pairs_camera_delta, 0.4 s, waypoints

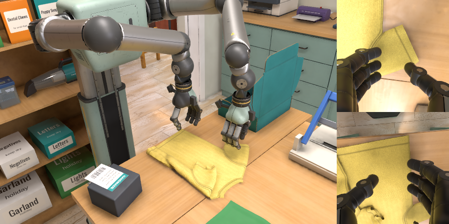R 64 42 1123, 7 85 52, 76 -38 52, 45, tips 0 -32 145, 23 31 147, 0 30 147, -23 31 147. L 246 97 1048, 5 86 51, 72 -38 58, 36, tips 0 28 145, 23 -26 147, 0 -26 147, -23 -26 147. Base. Camera 706, -7 -85 -52

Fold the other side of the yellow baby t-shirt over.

R: position x=+0 y=+0 z=+0 thumb thumb_x=+0 thumb_y=+0 thumb_z=+0 index index_x=+0 index_y=+0 index_z=+0 middle middle_x=+0 middle_y=+0 middle_z=+0 ring ring_x=+0 ring_y=+0 ring_z=+0 | L: position x=+1 y=+32 z=+22 rotation rx=+0.4 ry=-0.3 rz=-0.4 grip=+1 thumb thumb_x=+0 thumb_y=+0 thumb_z=+0 index index_x=+0 index_y=+0 index_z=+0 middle middle_x=+0 middle_y=+0 middle_z=+0 ring ring_x=+0 ring_y=+0 ring_z=+0 | base forward=+0 left=+0 turn_left=+0.0
